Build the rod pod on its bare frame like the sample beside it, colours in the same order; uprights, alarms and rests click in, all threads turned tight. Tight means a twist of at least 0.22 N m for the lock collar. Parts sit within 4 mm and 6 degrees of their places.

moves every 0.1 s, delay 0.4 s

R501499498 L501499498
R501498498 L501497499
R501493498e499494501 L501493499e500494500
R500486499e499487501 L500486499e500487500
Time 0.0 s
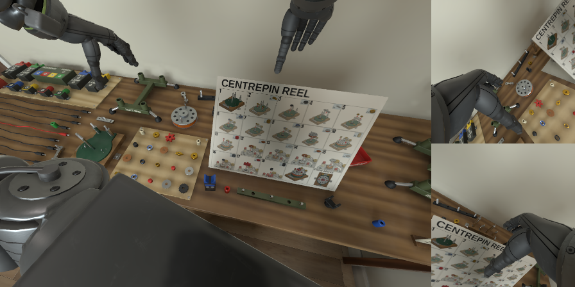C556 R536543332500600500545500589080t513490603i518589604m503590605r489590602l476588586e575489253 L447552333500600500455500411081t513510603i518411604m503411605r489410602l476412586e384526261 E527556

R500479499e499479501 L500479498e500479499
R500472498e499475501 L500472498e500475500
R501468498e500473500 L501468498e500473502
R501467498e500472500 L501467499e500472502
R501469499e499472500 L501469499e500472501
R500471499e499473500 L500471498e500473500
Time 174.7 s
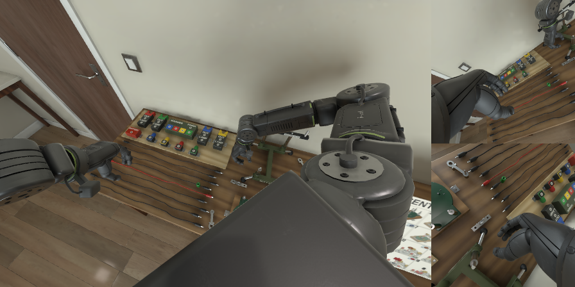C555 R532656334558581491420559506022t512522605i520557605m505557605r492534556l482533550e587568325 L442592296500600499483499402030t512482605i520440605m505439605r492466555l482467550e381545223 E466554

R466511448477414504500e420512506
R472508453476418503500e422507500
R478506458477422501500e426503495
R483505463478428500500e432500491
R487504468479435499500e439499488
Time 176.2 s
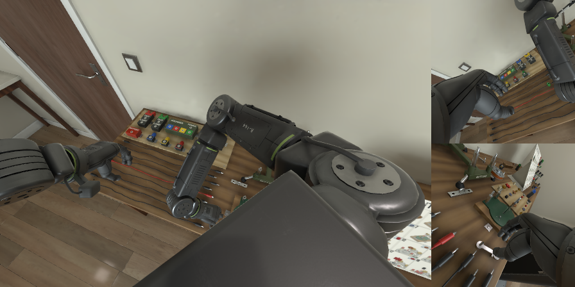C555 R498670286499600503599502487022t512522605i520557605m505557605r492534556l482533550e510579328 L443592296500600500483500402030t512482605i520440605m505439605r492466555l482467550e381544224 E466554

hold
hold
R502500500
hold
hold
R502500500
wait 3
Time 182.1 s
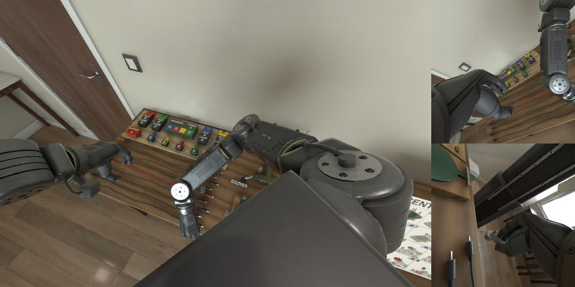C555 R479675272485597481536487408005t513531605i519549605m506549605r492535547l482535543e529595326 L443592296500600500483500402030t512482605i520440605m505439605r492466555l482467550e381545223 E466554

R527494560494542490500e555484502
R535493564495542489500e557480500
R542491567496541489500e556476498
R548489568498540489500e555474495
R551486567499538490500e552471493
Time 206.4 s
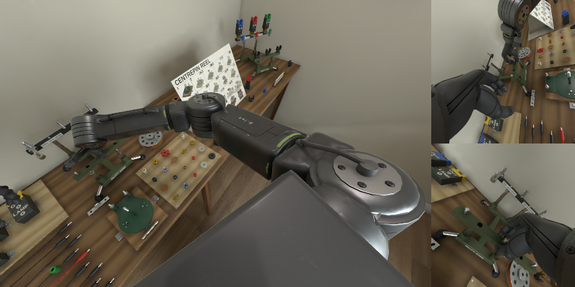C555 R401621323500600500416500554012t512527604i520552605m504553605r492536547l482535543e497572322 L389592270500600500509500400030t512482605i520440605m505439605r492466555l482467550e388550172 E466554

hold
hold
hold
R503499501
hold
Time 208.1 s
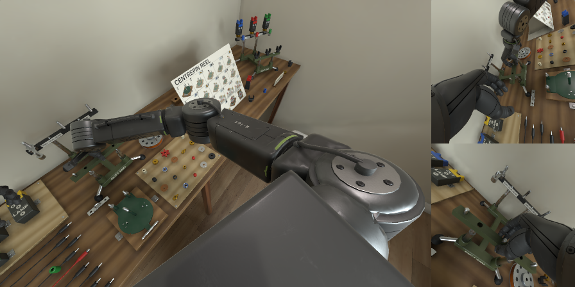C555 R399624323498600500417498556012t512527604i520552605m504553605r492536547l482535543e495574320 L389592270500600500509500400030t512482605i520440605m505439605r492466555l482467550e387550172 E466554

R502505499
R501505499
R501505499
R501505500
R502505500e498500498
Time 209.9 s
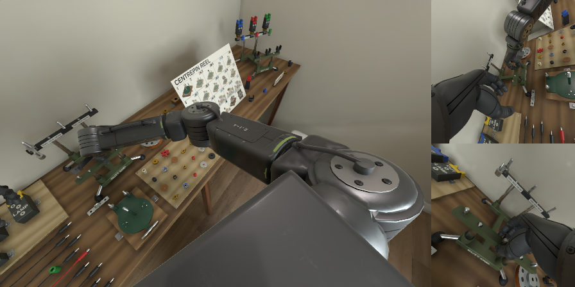C555 R399630323497600500417497556013t512527604i520553605m504553605r492536547l482535543e495576319 L389592270500600500509500400030t512482605i520440605m505439605r492466555l482467550e387550172 E466554

R503475500t500493500i500506500r500498503l501498502
R502480500r500499505l500499503
R502488500t501498500m501502500l501498504
Rr500500502l500499505
Rr500500502
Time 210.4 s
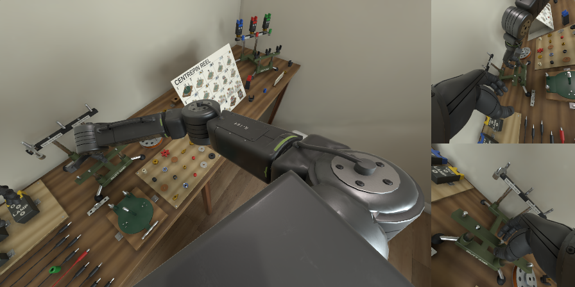C555 R399626323497600500417497556023t512521604i520557605m504558605r492535547l481535543e495575320 L389592270500600500509500400030t512482605i520440605m505439605r492466555l482467550e387550172 E466554

hold
Rr500500502
R502494500
R502485500r500500502
R502476500
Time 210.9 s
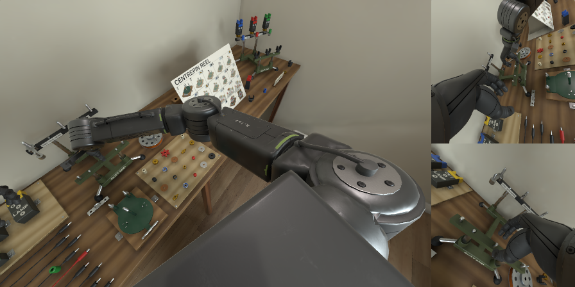C555 R399622323497600500417497556030t513518604i520561605m505561605r492534553l482532549e495573321 L389592270500600500509500400030t512482605i520440605m505439605r492466555l482467550e387550172 E466554

R502470500
R502474499
R502483499
hold
hold
hold
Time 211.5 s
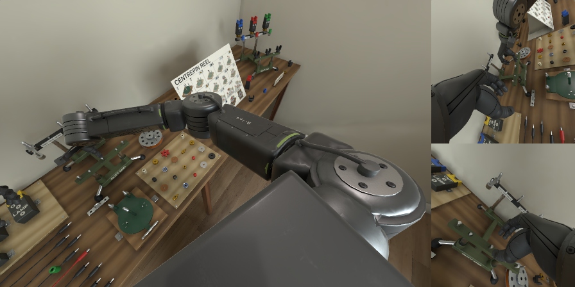C555 R399616323497600500417497556030t513518604i520561605m505561605r492534555l482532550e495570322 L389592270500600500509500400030t512482605i520440605m505439605r492466555l482467550e387550172 E466554

B501500499
B505499490
B513497473
B523494455
B530491442
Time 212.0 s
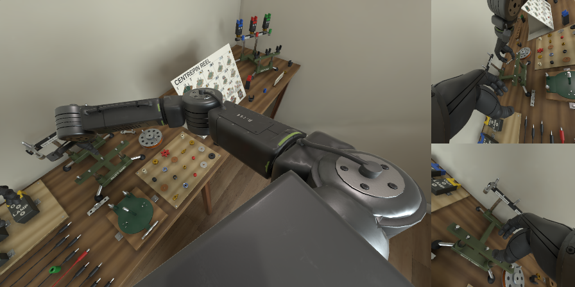C555 R399612323497600500417497556030t513518604i520561605m505561605r492534555l482532550e495568323 L389592270500600500509500400030t512482605i520440605m505439605r492466555l482467550e387550172 E466554

B533490435
B533490435
B529492443
B522494457
B512497476
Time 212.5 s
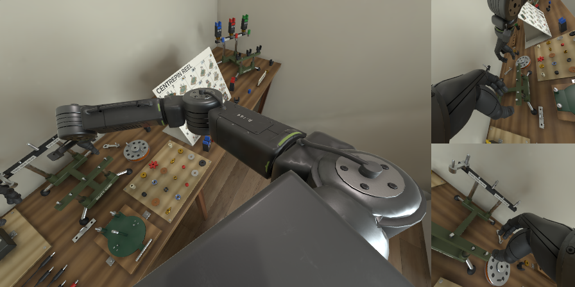C554 R399612324497600501417497556030t513518604i520561605m505561605r492534555l482532550e494569321 L389592271500600500509500400030t512482605i520440605m505439605r492466555l482467550e389550169 E466554

hold
hold
hold
hold
hold
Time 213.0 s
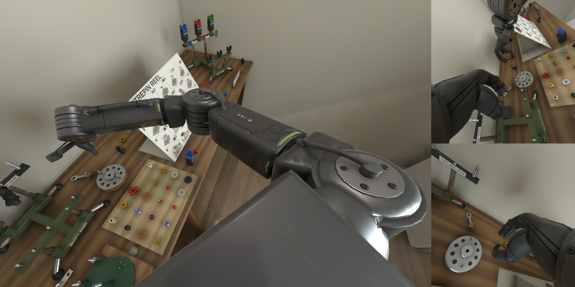C555 R399612322497600500417498556030t513518604i520561605m505561605r492534555l482532550e496568321 L389592269500600500509500400030t512482605i520440605m505439605r492466555l482467550e388550170 E466554

hold
hold
hold
L497509508500499500500t500496500i500502500m500503500
L491520520500498500500t501496499i500501500m500502499
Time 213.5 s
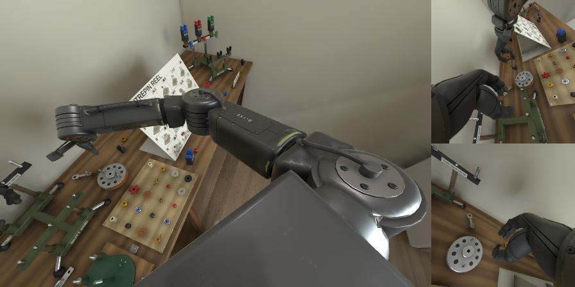C555 R399612323497600500417497556030t513518604i520561605m505561605r492534555l482532550e495568322 L389592270500600500509500400030t512482605i520440605m505439605r492466555l482467550e387550172 E466554

L484534535500497500500t501489497i500505499m500505498r500500499l500500499
L479542544500496500500t500499500i500501500m501500500r500500501l501500500
L476548549500495501500t500493499i500503500m500503500r500500499l500500499
L475550550501495501500t500503501i500500501m500500501r500500501l500500501
L475551551501495501500t500497500i500502500m500502500r500499500l500499500
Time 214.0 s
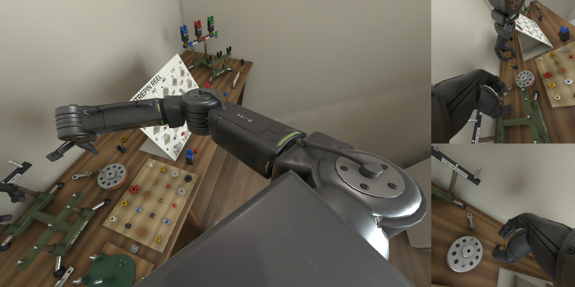C555 R399612323497600501417497556030t513518604i520561605m505561605r492534555l482532550e495568323 L387596274500600500511500401025t513479604i520441605m505442605r492466555l482467550e386550175 E466554

L475551551501495501500t500504501i500499500m500499500r500500501l500500501e495518560
L475552551501494501500e499519563
L475552551501494501500i500499500e504522565
L475552551501495501500e510527565
L476551549501495501500
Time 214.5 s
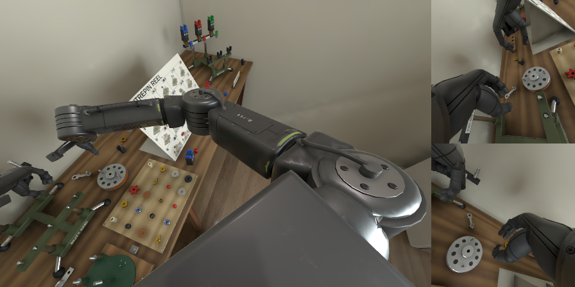C555 R399612323497600500417497556030t513518604i520561605m505561605r492534555l482532550e495568323 L377616293501600499517499401018t513474604i520444605m505444605r492466555l482467550e380555195 E466554

L480547540
L486540529501496502500
L492526516
L497513507
hold
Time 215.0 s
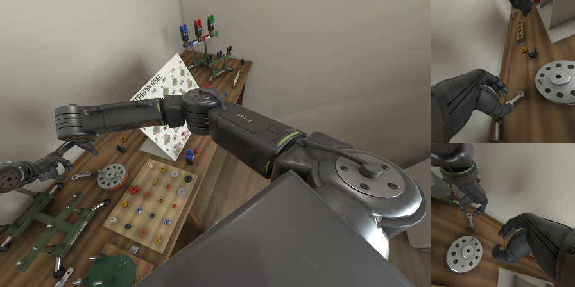C555 R399612323497600500417497556030t513518604i520561605m505561605r492534555l482532550e496568322 L366637314501600499524499403022t513477604i520443605m505443605r492466556l482467550e382564220 E466554

hold
L502499500
L502499500500500500500
hold
hold
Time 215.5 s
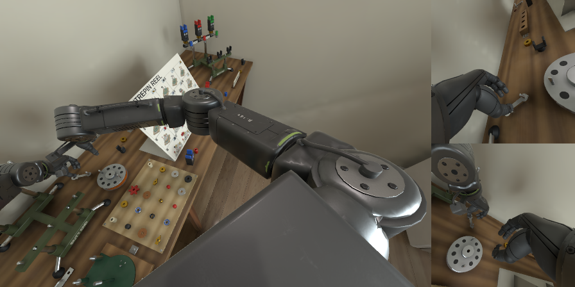C555 R399612323497600500417497556030t513518604i520561605m505561605r492534555l482532550e495568322 L363646320500600500526500404022t513477604i520443605m505443605r492466556l482467550e387572231 E466554

hold
L502511499
L502524500
L502530500
L502527499
L502516499500500500500
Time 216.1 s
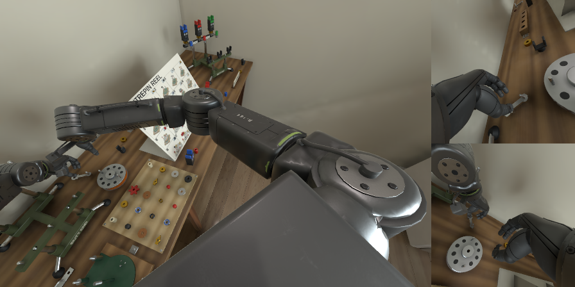C555 R399612323497600500417497556030t513518604i520561605m505561605r492534555l482532550e495568322 L363646320500600500526500404022t513477604i520443605m505443605r492466556l482467550e387572231 E466554

L502508499
hold
hold
hold
hold
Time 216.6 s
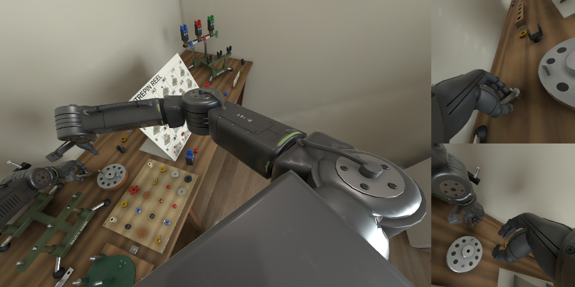C555 R399612323497600500417497556030t513518604i520561605m505561605r492534555l482532550e495568322 L363656320500600500526500403022t513478604i520443605m505443605r492466556l482467550e391578234 E466554

hold
L503497499
L504497499
hold
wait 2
Lt500498500i500502500m500501500
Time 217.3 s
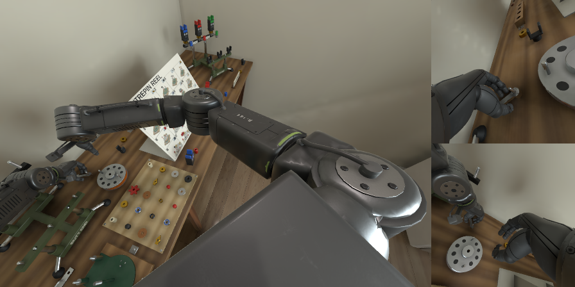C555 R399612323497600500417497556030t513518604i520561605m505561605r492534555l482532550e495568322 L363657320500600500526500403022t513478604i520443605m505443605r492466556l482467550e391579235 E466554

Lt500495500i500504500m500504500
Li500504500
Lt500496500i500505500m500504500
Lt500496500i500505500m500504500
Lt500496500i500505500m500504500
Lt500496500i500505500m500504500
Lt500501500i500501500m500504500
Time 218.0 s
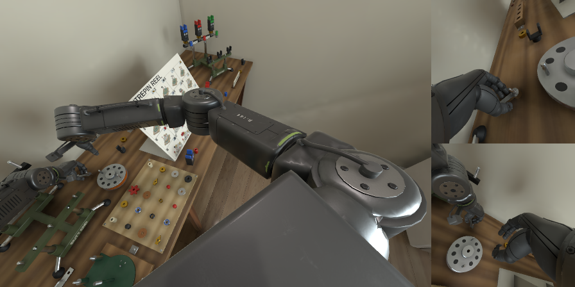C555 R399612323497600500417497556030t513518604i520561605m505561605r492534555l482532550e495568322 L363657320500600500526500403015t513474604i520446605m505446605r492466556l482467550e391578235 E466554

Lt500496499i499502499m500501500
Lt501489496i499504498m500503498r500500498l501500498
Lt502482493i499507497m500505497
Lt502481493i499509497m499507496r500500497
Lt502483494i498509497l501500498
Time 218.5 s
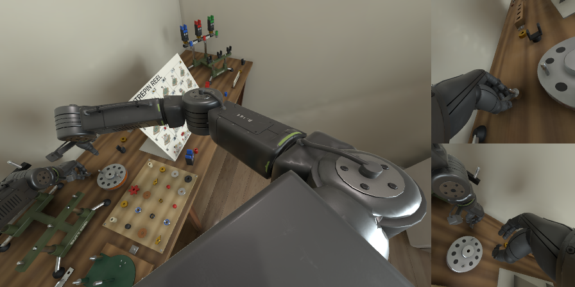C555 R399612323497600500417497556030t513518604i520561605m505561605r492534555l482532550e495568322 L363656320500600500526500403008t513472605i520451606m505451605r492466556l482467550e391578235 E466554

Lr500500498
Lr500500498l500500498
Lr500500498l500500498
hold
Lr500500498l500500498
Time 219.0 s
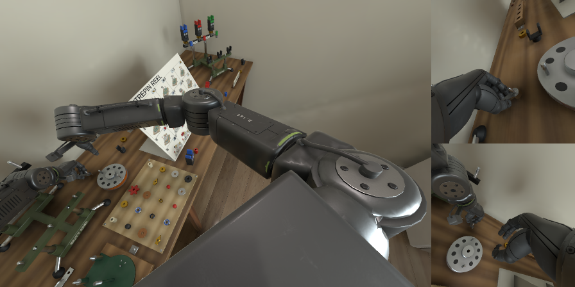C555 R399612323497600500417497556030t513518604i520561605m505561605r492534555l482532550e495568322 L363657320500600500526500403005t513469604i520452605m505451605r492466553l483467548e391578235 E466554

hold
E506499
Lr500499498l500499499 E525495
E556490
E591484
E621479
E641475
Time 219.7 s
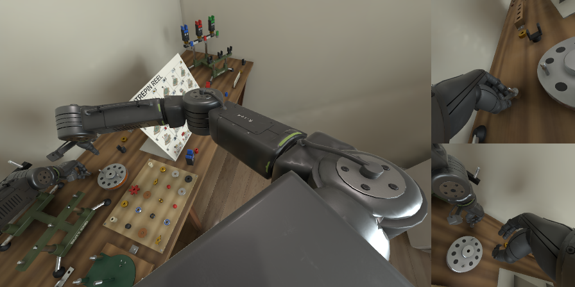C555 R400612324497600500418497557030t513518604i520561605m505561605r492534555l482532550e496568322 L364657321500600500525500403005t513469604i520451605m504451605r492466549l482467544e391578236 E467554

Lt501484493r499499499l500499499 E649473
E644474
E625477
E595483
L501498498 E558490
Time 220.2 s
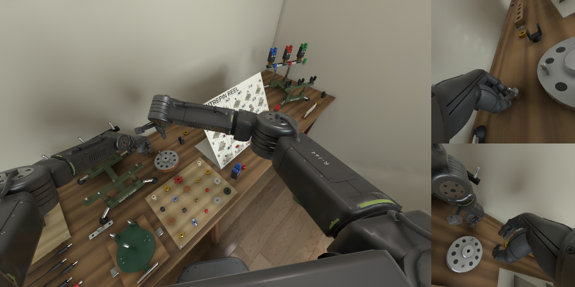C549 R460614361498600502458497591030t513518604i520561605m505561605r492534555l482532550e542570311 L427658377500600500473500404005t513469604i520451605m504451605r492466548l482466544e408580290 E497549

hold
hold
hold
hold
hold
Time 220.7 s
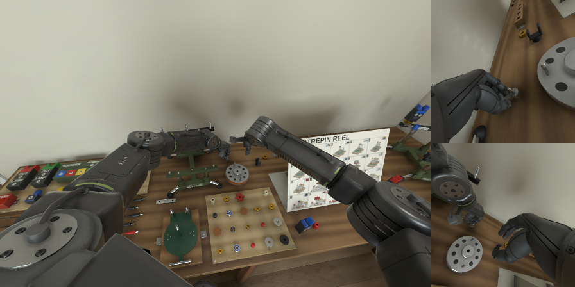C544 R535616363499600503511497599030t513518604i520561605m505561605r492534555l482532550e579572277 L515660393500600500427500432005t512469604i520452605m504451605r491465547l482465543e453582329 E528543

hold
L500485498
L500468498
L500445498e481467509
L499429497
L498417496500501500500
L496412495
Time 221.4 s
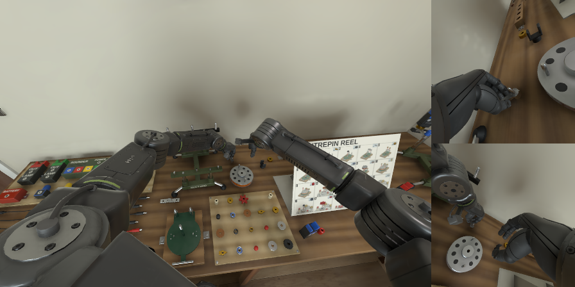C543 R537616362499600503513497599030t513518604i520561605m505561605r492534555l482532550e580572275 L519660393500600500425500434005t512469604i520452605m504451605r491465547l482465543e454582330 E530543

L495410495500502500500e477460501
L493410494499503500500e481460500
L490410493499504500500
L485411491499505500500
L477414487500508500500
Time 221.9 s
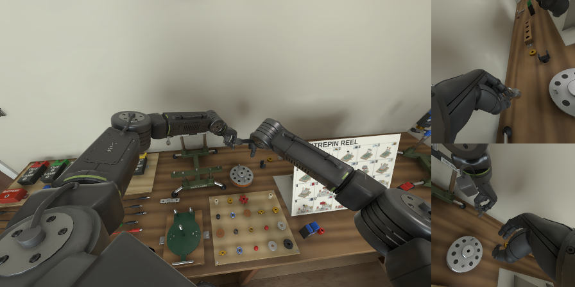C543 R537616362499600503513497599030t513518604i520561605m505561605r492534555l482532550e580572275 L518633393500600500425500434005t512469604i520452605m504451605r491465547l482465543e444567333 E530543

L466420484500511500500
L450436481499517500500
L435457482499522500500
L427489490499526499500
L428518500499527499500t502485494i498510496r500499500e470512484
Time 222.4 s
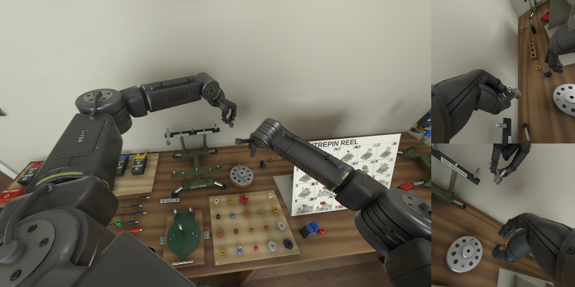C543 R537616362499600503513497599030t513518604i520561605m505561605r492534555l482532550e580572275 L513597390500600500422501438005t512469604i520452605m504451605r491465547l482465543e434552331 E530543

L439545508499524499500e482516490
L453560510500519499500
L471559507500512500500
L485549503
L494530500
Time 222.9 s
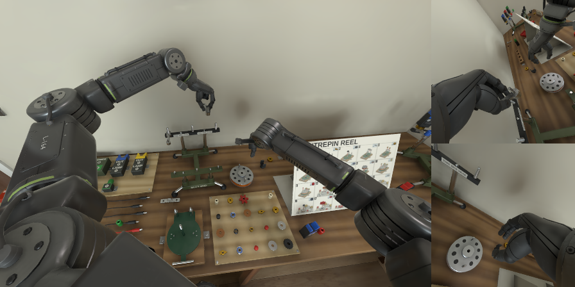C543 R538615362499600503513497599030t513518604i520561605m505561605r492534555l482532550e580572276 L489583386501600500407501463005t512469604i519452605m504451605r491465547l482465543e418551324 E530543

hold
hold
hold
hold
L501500498
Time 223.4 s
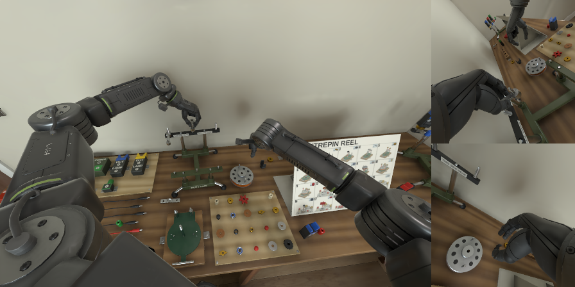C543 R538616362499600503513497599030t513518604i520561605m505561605r492534555l482532550e580572275 L476604389501600499402501480005t512469604i519452605m504451604r491464547l482465543e416557322 E530543

L501502498499499499500
L501503498499498498500
L500504499498497497500
L500505499
L500506499
L501506498500499499500
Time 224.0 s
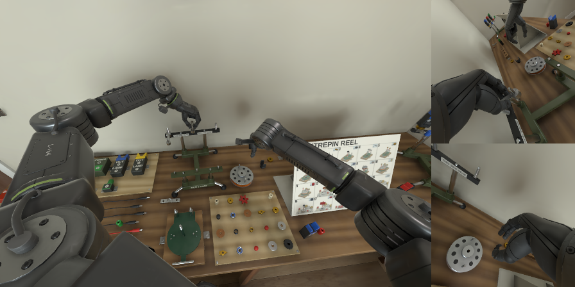C543 R538616362499600503513497599030t513518604i520561605m505561605r492534555l482532550e580572275 L476606389502600499402501480005t512469604i519452605m504451604r491464547l482465543e416558322 E530543

L501506498
L501506498
L500506498
L500506498
L500507498
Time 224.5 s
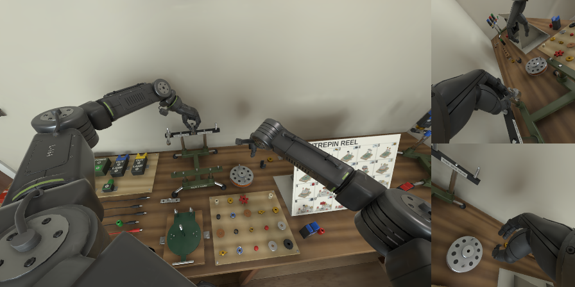C543 R538616362499600503513497599030t513518604i520561605m505561605r492534555l482532550e580572275 L476608389504600497403504477005t512469604i519452605m504451604r491464547l482465543e416559322 E530543

L501507498
L501507498
L501506498
L500506498
L500506498
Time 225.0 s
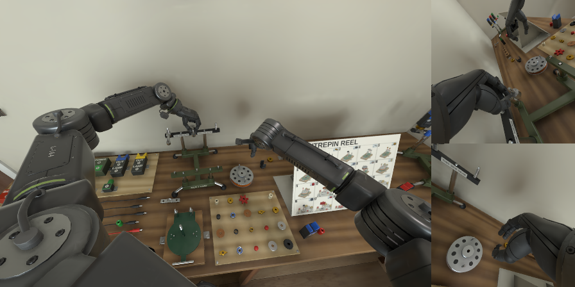C543 R538616362499600503513497599030t513518604i520561605m505561605r492534555l482532550e580572275 L476611389505600497403504477005t512469604i519452605m504451604r491464547l482465543e416560322 E530543

L500506498
L500506498
L501506498
L501505498
hold
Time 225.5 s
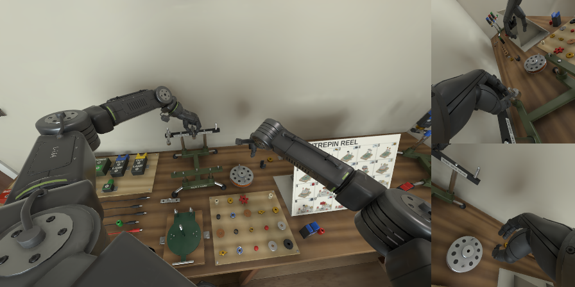C543 R538616362499600503513497599030t513518604i520561605m505561605r492534555l482532550e580572275 L476615389505600497403504477005t512469604i519452605m504451604r491464547l482465543e416561322 E530543

hold
hold
L500499498
hold
hold
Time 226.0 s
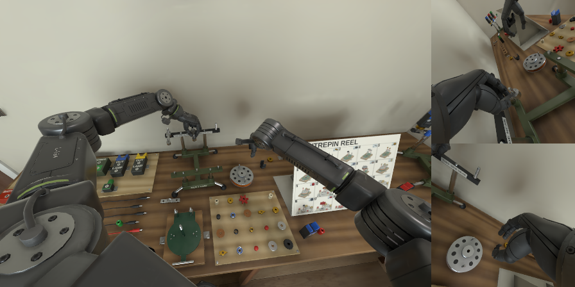C543 R538616362499600503513497599030t513518604i520561605m505561605r492534555l482532550e580572275 L476617389505600497403504477005t512469604i519452605m504451604r491464547l482465543e416562322 E530543

hold
Lt501492497i500505498m500504498
L500499498500499500500t501500500i500501500m500501500
Lt500501500i500499500m500499500
L500498498500500500500t500501500i499498500m500498500
L500492499t500501500i500497500m500497500
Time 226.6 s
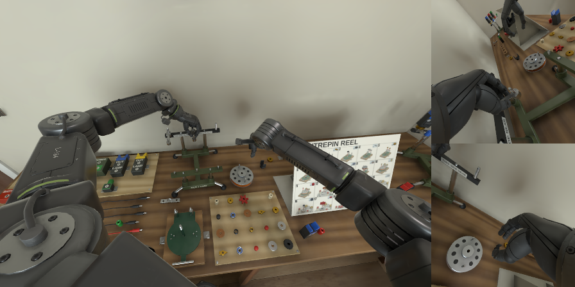C543 R538616362499600503513497599030t513518604i520561605m505561605r492534555l482532550e580572275 L476617389505600497403504477005t512469604i519452605m504451604r491464547l482465543e416562322 E530543

L500484499t500502500i500497500m500497500
L500475499t500505500i500494500m500495500r500501503l500500502
L499471499t500505500i500495500l500501503
L500476499r500502504l501502505
Lt501502500i501499500m501499501r500501504
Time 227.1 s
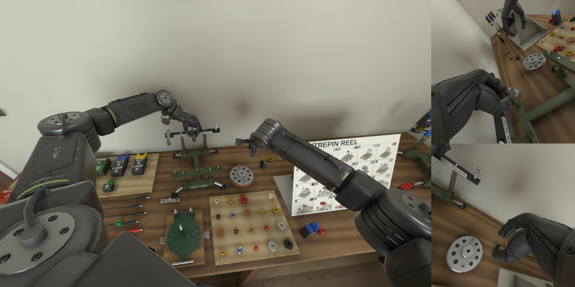C543 R538616362499600503513497599030t513518604i520561605m505561605r492534555l482532550e580572275 L476617389505600497403504476010t512472604i519450605m504449605r491464547l482465543e416562322 E530543

Lr500500503l500500503
Lr500499503l500500501
Lr500500502l500500501
L500499498l500500501
L501493495500496500500t500506500i500494500m500494500e497494499
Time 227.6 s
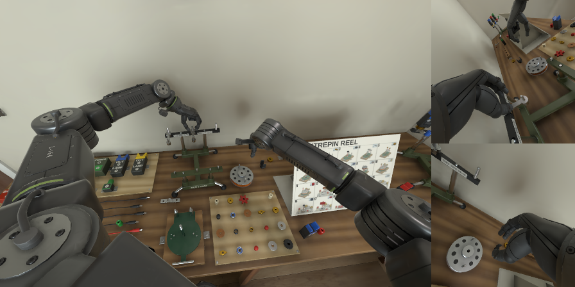C543 R538616362499600503513497599030t513518604i520561605m505561605r492534555l482532550e580572275 L476608389505600497403504476021t512477604i519444605m505444605r491466552l482467547e415560322 E530543

L503481490500490501500t500511500i500489500m500489500r500500501l501500501
L506466483499480501500t500510500i500490500
L508452477499472501500
L509447474499469500500t500503500
L508450476499470500500
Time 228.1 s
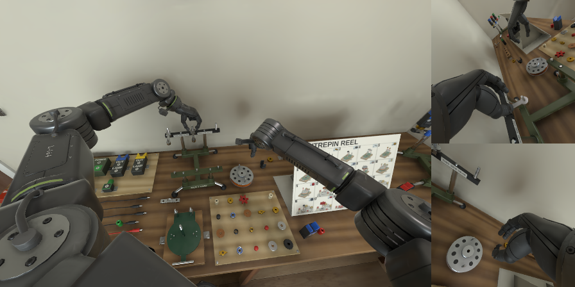C543 R538616362499600503513497599030t513518604i520561605m505561605r492534555l482532550e580572275 L476607388505600497403504475027t513480604i520441605m505441606r492466555l482467549e415559322 E530543

L507462482499477500500
L504478490
hold
L501497498
hold
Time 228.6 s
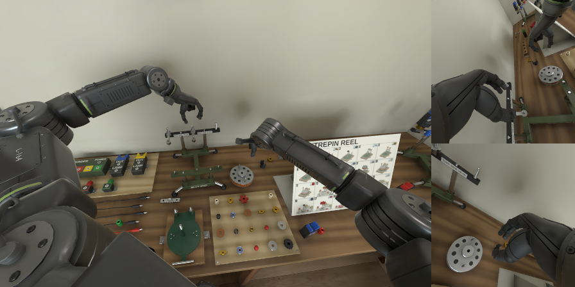C543 R538615362499600503514497599030t513518604i520561605m505561605r492534555l482532550e580572276 L479589380504600498419502441043t513489604i520433605m505433606r492466555l482467550e407553316 E530543

L501499497500500500500
R501499498
hold
R502498496
R507494485500496500500 L500499499
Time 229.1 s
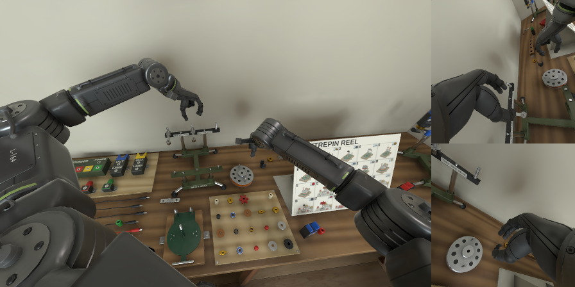C543 R538615362499600503513497599030t513518604i520561605m505561605r492534555l482532550e580572275 L479585379505600498424502435043t513489604i520433605m505433606r492466555l482467550e406552314 E530543

R514488470500492500500
R523481453500487500500
R529477441500484500500
R529476440500484500500e555491459
R524480448500485500500
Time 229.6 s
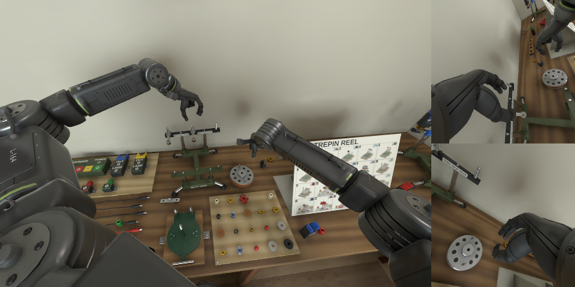C543 R539615360499600503512497599030t513518604i520561605m505561605r492534555l482532550e582572275 L479585379505600497424502435043t513489604i520433605m505433606r492466555l482467550e406552314 E530543

R515486465
hold
R503497493499498500500
hold
hold
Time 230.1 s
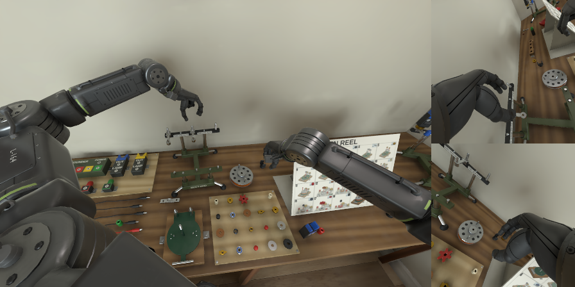C543 R549607340499600504491496600030t513518604i520561605m505561605r492534555l482532550e602571261 L479585379505600497424502435043t513489604i520433605m505433606r492466555l482467550e405552315 E530543

hold
hold
hold
B500493496
B499481489
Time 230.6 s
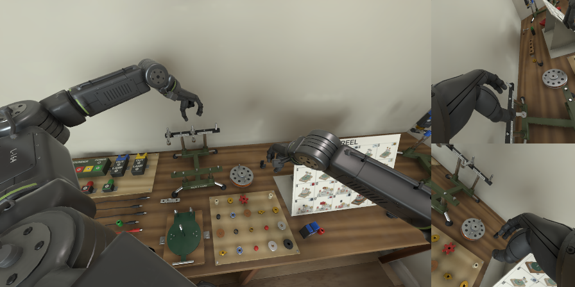C543 R550606337499600503488497599030t513518604i520561605m505561605r492534555l482532550e606570257 L479586379505600497424502435043t513489604i520433605m505433606r492466555l482467550e406552314 E530543

B497466480
R506499495 B496454473
B496444468
B495438464
B494435462
